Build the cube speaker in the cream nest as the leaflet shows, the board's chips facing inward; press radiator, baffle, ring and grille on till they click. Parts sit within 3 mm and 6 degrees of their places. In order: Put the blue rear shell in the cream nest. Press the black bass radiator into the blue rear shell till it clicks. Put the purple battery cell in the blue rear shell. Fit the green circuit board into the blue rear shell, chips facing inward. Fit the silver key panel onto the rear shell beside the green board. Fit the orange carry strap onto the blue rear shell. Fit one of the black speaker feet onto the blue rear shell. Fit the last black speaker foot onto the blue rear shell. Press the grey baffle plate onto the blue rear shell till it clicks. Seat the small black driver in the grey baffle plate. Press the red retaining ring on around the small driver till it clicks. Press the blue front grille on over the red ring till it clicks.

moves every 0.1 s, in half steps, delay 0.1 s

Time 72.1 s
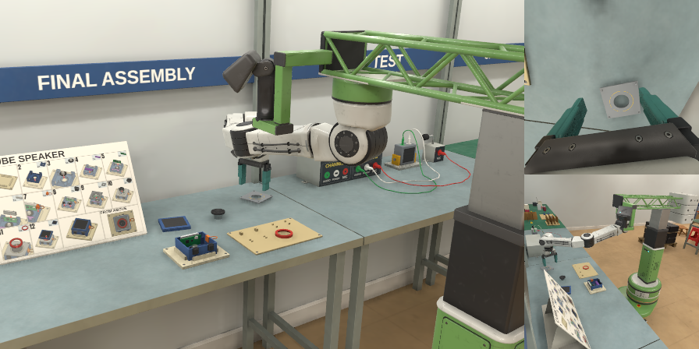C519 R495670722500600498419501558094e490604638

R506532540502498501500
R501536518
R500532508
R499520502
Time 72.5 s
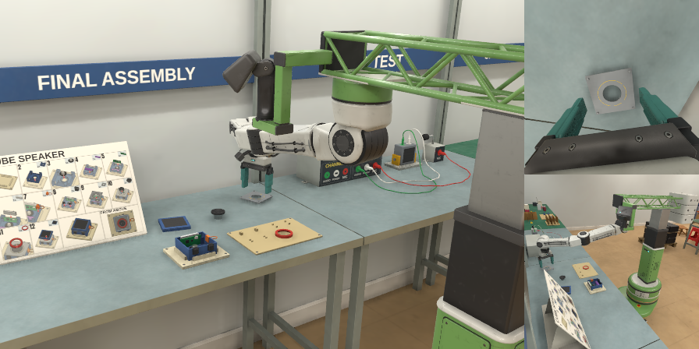C519 R496676730500600499418500557094e502605648

R499508502
hold
hold
R502508500
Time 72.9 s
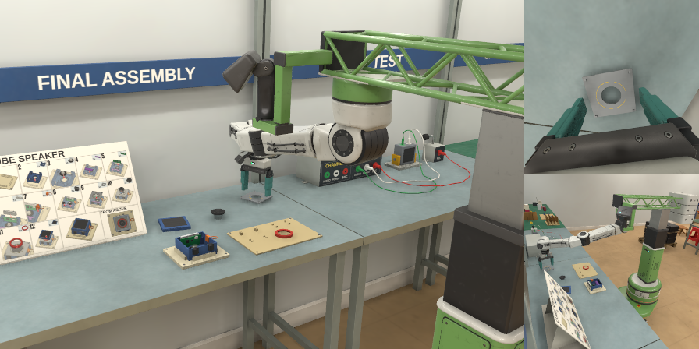C519 R496678730499600500418500557094e503606649

R502518500500500498500
R502522500
R500518498
R500512500
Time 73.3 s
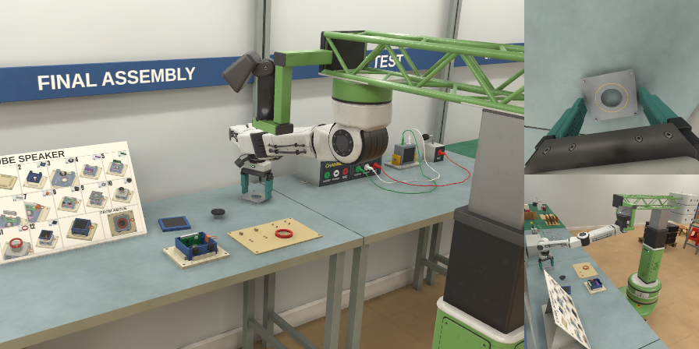C519 R497682730500600499418501557094e505608649

hold
R500500500
hold
R500500500502500500482
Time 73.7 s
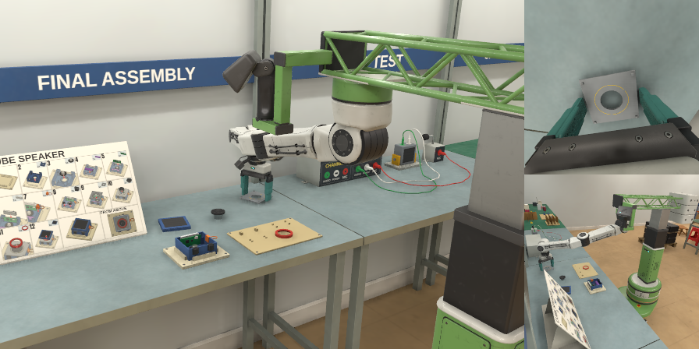C519 R496683730500600499418501557094e505609650

hold
R500498500500500500500
hold
hold
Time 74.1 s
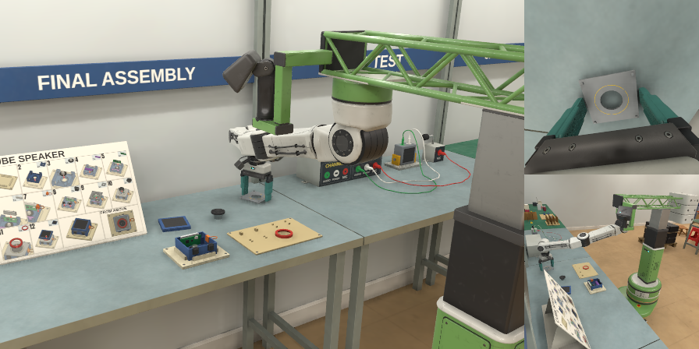C519 R497683730500600500418500557094e505609649

hold
hold
hold
R500488498
R499466496
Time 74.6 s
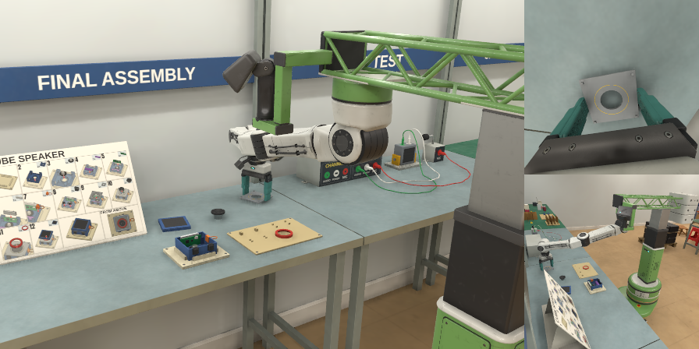C519 R497683730500600500418500557087e505609649

R493448479500502500500
R484444452500504500500e428478444
R473454424500506500500e412484419
R467470403500508498500e412496405
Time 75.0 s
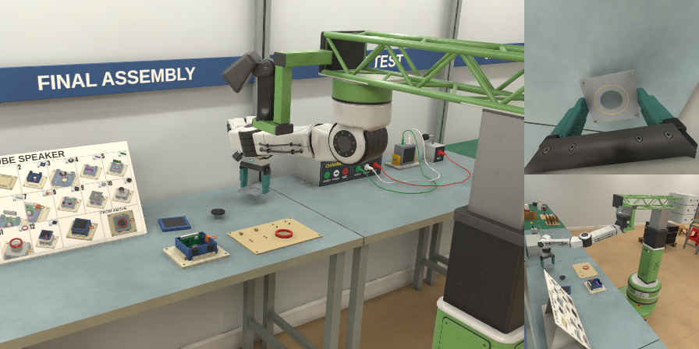C519 R494673724499600500419499559087e496605643

R465484395500510498500e421502398
R464490391498510499500e433506397
R464490391498510500500e443506397
R462490392498510500500e451504395
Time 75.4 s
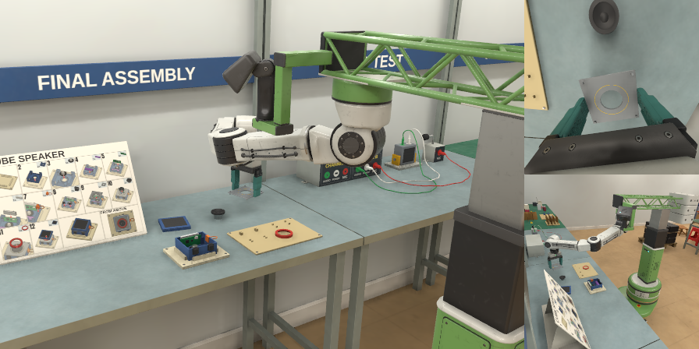C519 R486669702500600500423500564087e479605623

R462490392498510499500e459502393
R463490394500510498500e465500395
R465490393500510498500e472496396
R465490393498510500500
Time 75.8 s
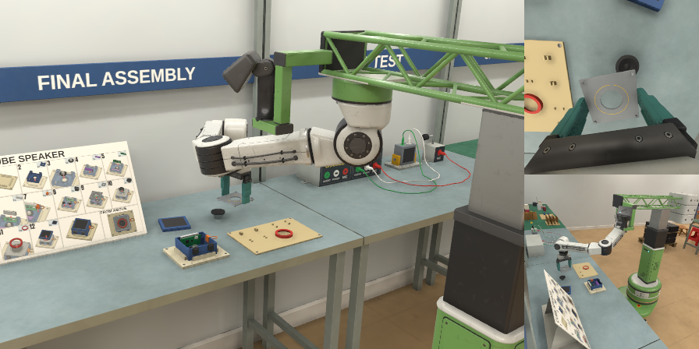C519 R478667680500600500428500569087e470605601

R463488394498512500500
R463488394500512500500
R463490394500510498500
R463490394498508499500e503488398
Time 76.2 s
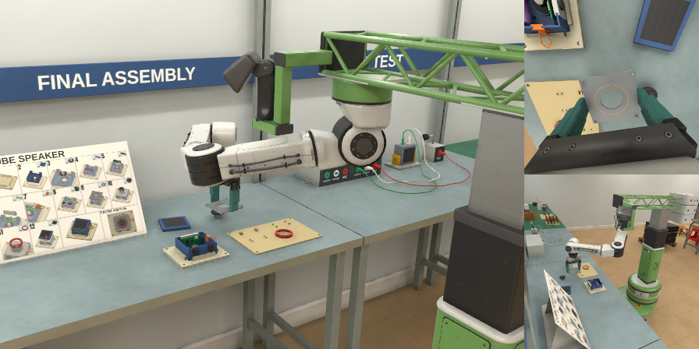C519 R470665658500600500434500575087e466605578

R463490396498510500500e509484397
R463488396500510500500e516488399
R465490395500510500500e522488400
R465490393498510500500
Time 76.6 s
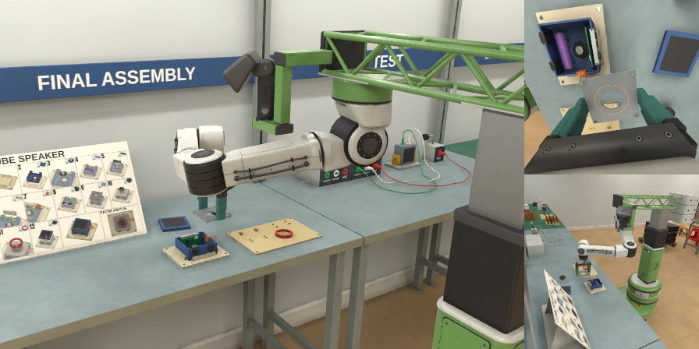C519 R463663639500600500439500579087e467603556

R467494401498510500500
R471504417500508498500
R479516441
R487526464500502500500
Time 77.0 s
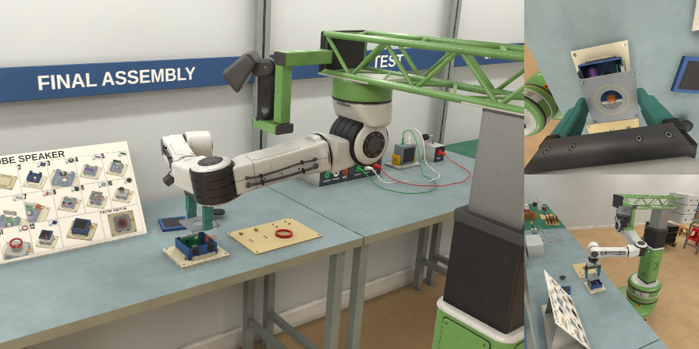C519 R456663619500600500444500583087e473601538

R493530481
R498530492
R500522498
R500512500
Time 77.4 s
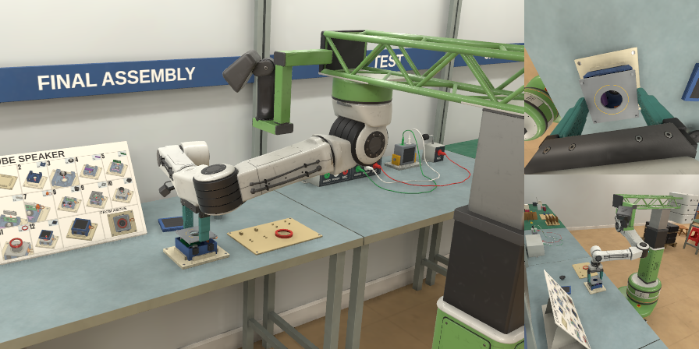C519 R454669614501600500445500583087e476605534

hold
hold
hold
R500504500
R500510502
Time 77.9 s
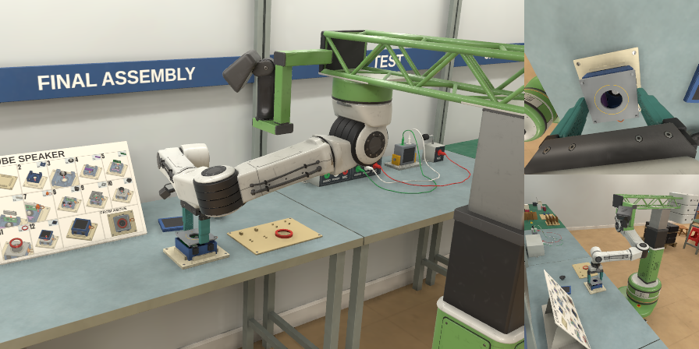C519 R454670614500600500445500583087e476605534

R502512501
R502512500
R502510500e499498502
R500510500
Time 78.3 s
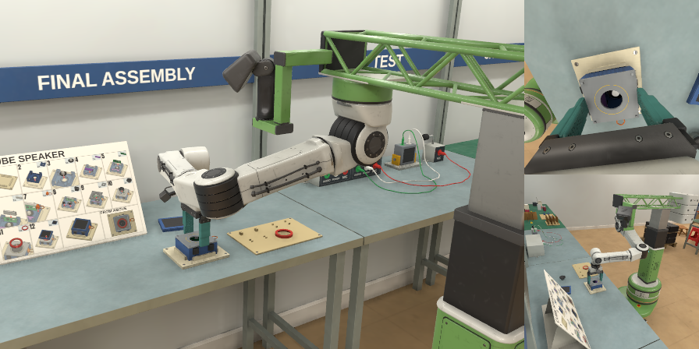C519 R454673614501600500445500583087e476607535

R500514500
R500518500
R500522500
R500526500
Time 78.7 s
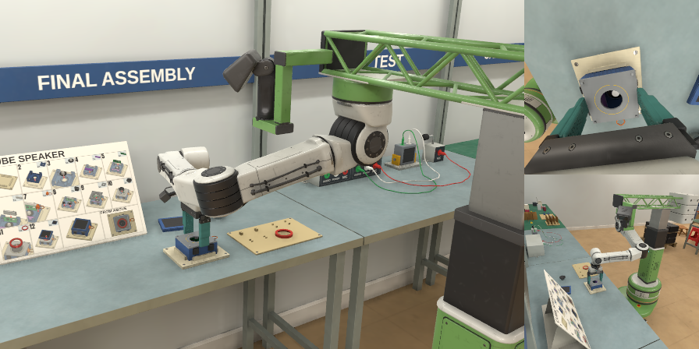C519 R454673614501600500445501583087e476606535

R500530500
R500530500
R500532500
hold
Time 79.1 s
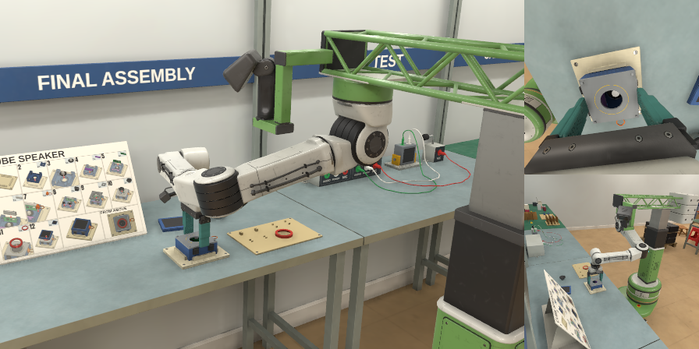C519 R454673614501600500445501583087e476606535

hold
hold
hold
hold
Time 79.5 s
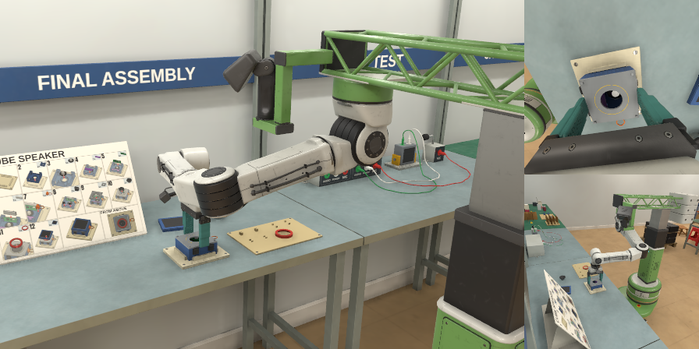C519 R454673614501600500445500583087e476606535

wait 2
R500524500
R502516500
R502508500
R502502500498500500510
R500500500
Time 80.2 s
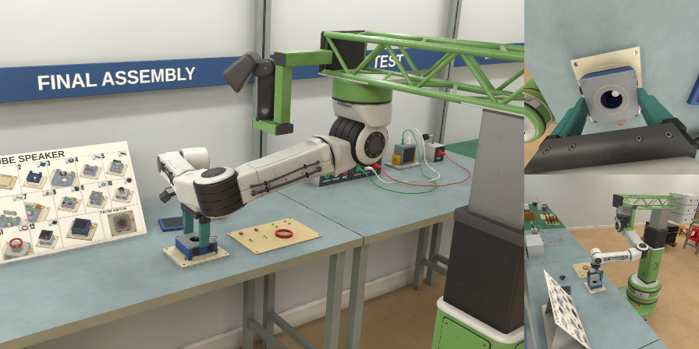C519 R454673614500600500445500583087e476606535

hold
hold
hold
hold
hold
